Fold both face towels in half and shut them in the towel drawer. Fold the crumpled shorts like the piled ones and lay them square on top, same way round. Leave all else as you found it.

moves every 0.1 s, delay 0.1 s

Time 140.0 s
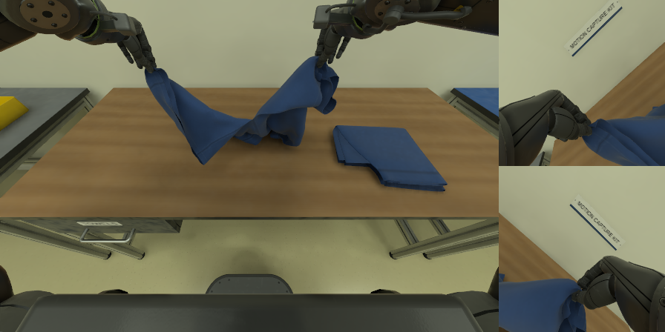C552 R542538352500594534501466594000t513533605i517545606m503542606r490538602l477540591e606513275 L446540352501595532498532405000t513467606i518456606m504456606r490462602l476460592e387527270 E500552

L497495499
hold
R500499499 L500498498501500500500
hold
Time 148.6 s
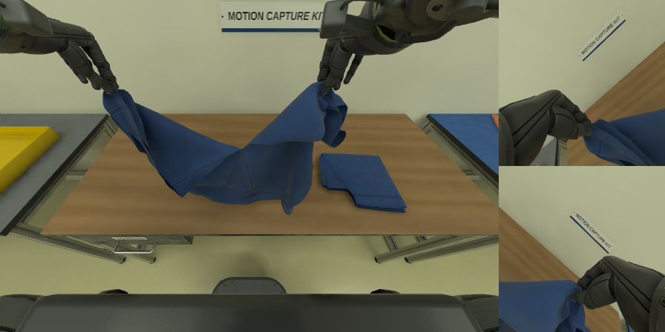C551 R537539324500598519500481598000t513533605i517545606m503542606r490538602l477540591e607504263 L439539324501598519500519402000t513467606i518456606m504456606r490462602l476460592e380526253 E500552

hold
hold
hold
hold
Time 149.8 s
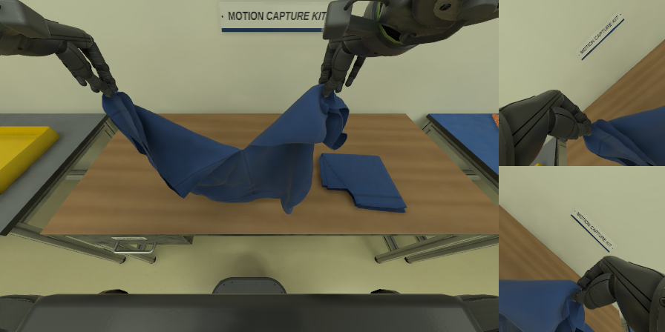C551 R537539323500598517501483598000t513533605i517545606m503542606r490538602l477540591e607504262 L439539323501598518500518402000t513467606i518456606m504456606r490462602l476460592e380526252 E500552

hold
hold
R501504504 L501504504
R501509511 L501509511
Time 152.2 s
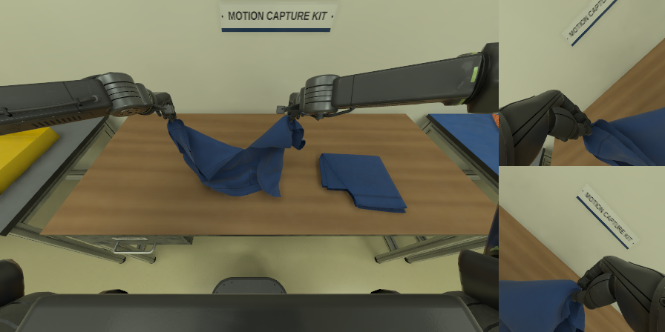C552 R537586366500597525500475597000t513533605i517545606m503542606r490538602l477540591e597523291 L440586366499597524500524403000t513467606i518456606m504456606r490462602l476460592e389534277 E500552

R501533523503500500500 L500532523503500500500
R500533523503500500500 L500533523503500500500
R500533524503500500500 L500533523503500500500
R500533524504500500500e485524516 L500533524504500500500
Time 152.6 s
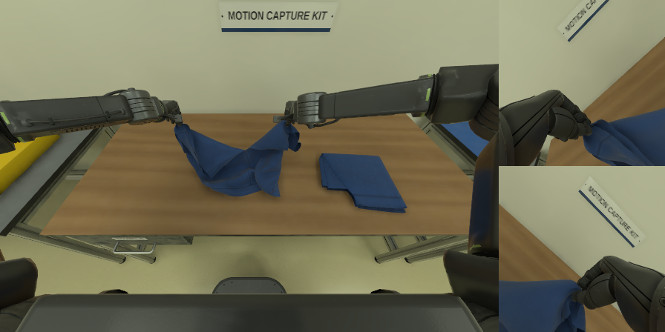C552 R537597374500596527500473596000t513533605i517545606m503542606r490538602l477540591e594530296 L439597375499596527499527404000t513467606i518456606m504456606r490462602l476460592e392539283 E500552

R501533523 L501533524
R501533522504500500500 L501533523504500500500e517519520
R500533522 L501534522
R500534522504500501500 L501534521504500500500
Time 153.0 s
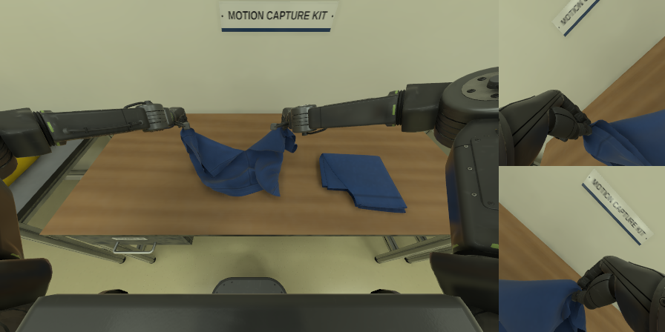C552 R537608382500595530500470595000t513533605i517545606m503542606r490538602l477540591e589538301 L440608383500595530499530405000t513467606i518456606m504456606r490462602l476460592e397545289 E500552

R500534521 L500534520
R500535520504500501500 L500535520504500500500
R501535518 L500535519
R500536517503500500500 L500536518503499500500
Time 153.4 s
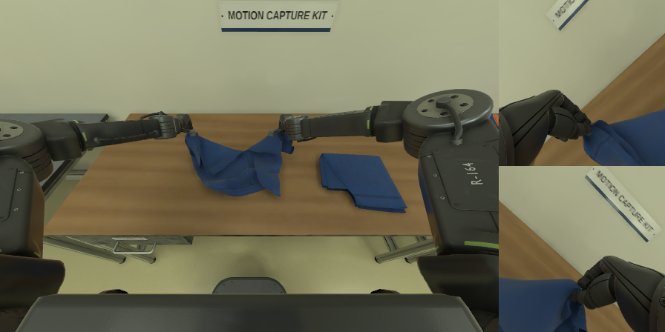C552 R537620390500594533500467594000t513533605i517545606m503542606r490538602l477540591e584548305 L440620390500594533499533406000t513467606i518456606m504456606r490462602l476460592e402553294 E500552

R501536516503501500500 L500536516503499500500
R500536516 L501536515
R500535514503500500500 L501535514503500500500e525530511
R501532512 L500532513
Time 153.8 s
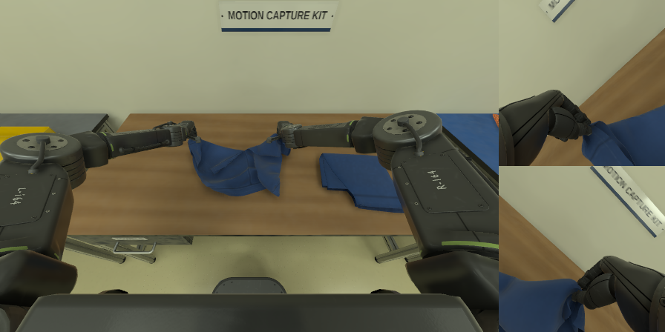C552 R537632396500594535500465594000t513533605i517545606m503542606r490538602l477540591e578559307 L440632396500594535499535406000t513467606i518456606m504456606r490462602l476460592e408563298 E500552

R501526509502500500500 L500526510
R500520506 L500519506502500500500
R500512503 L500512503
hold
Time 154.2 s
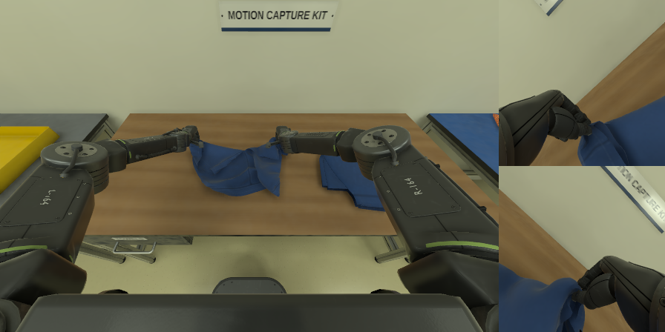C552 R537641399500593536500464593000t513533605i517545606m503542606r490538602l477540591e573568307 L440641400500593537499537407000t513467606i518456606m504456606r490462602l476460592e415571300 E500552

hold
hold
L501499498
hold
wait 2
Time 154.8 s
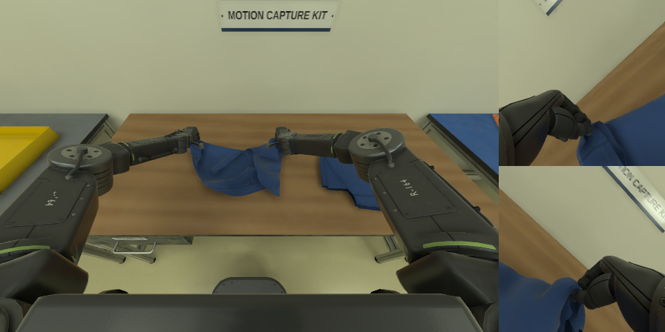C552 R537642400500593537500463593000t513533605i517545606m503542606r490538602l477540591e572569307 L440642400500593537499537407000t513467606i518456606m504456606r490462602l476460592e416573300 E500552

R500499499
R500499500
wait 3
R501499498501500500500
R501498498 L500497498
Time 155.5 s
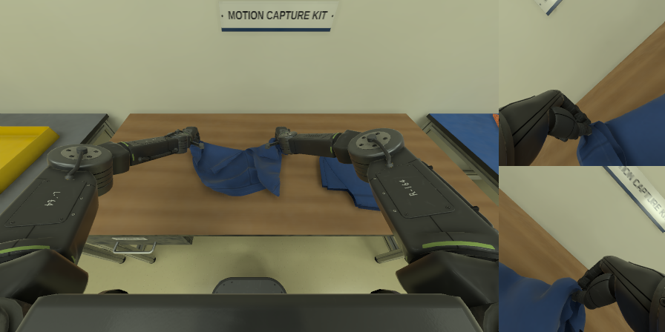C552 R537642400500593537500463593000t513533605i517545606m503542606r490538602l477540591e571569307 L440642400500593537499537407000t513467606i518456606m504456606r490462602l476460592e416573300 E500552

R502491497 L499491497
R502481496 L497482496
R504469494 L495470494
R505460492 L495460493
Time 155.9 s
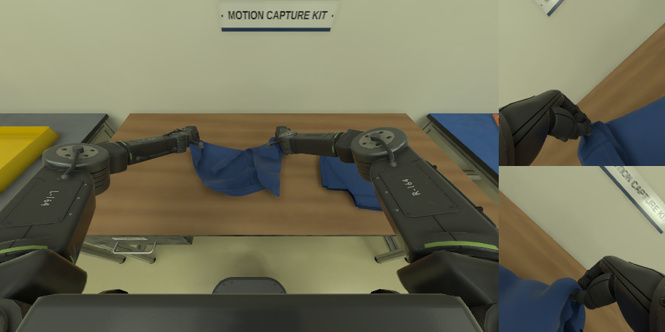C552 R537640399500593538500462593000t513533605i517545606m503542606r490538602l477540591e573568307 L439640399500593537499537407000t513467606i518456606m504456606r490462602l476460592e414571300 E500552

R506455491e516464500 L494454492
R505453491 L494452492
R505452492 L494452492e486464494
R505452493 L495453493
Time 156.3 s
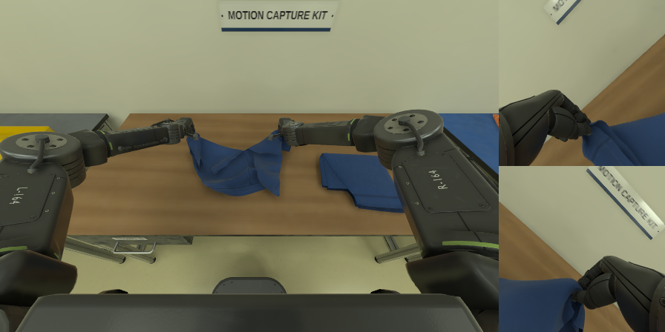C552 R539626397500593538500462593000t513533605i517545606m503542606r490538602l477540591e579557307 L437626398500593538499538407000t513467606i518456606m504456606r490462602l476460592e407561298 E500552

R505452493e515472493 L495452493
R505452494e515477492 L495452494
R504452494500500500500 L496452494
R503451496 L497452495
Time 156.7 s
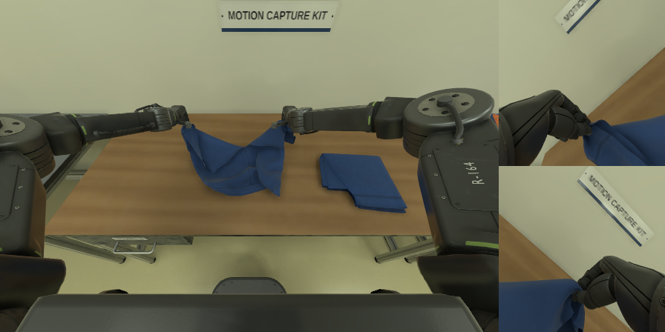C552 R540611395500593538500462593000t513533605i517545606m503542606r490538602l477540591e585547305 L435611396500593538499538407000t513467606i518456606m504456606r490462602l476460592e403550295 E500552

R502451497 L498452496500499500500
R501451497 L499452497
R501452498501500500500 L500452498
R501452498 L500452498
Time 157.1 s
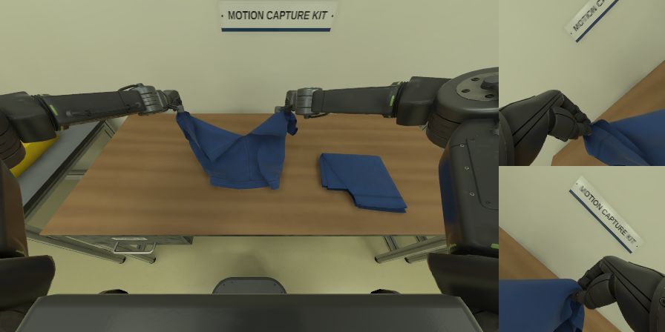C552 R541595395500593538500462593000t513533605i517545606m503542606r490538602l477540591e588538302 L434595395500593538500538407000t513467606i518456606m504456606r490462602l476460592e401541292 E500552

R501452498 L500451498501500500500
R501451498501500500500 L501451498
R501451498 L501451498502500500500
R500451498502500500500 L501451498
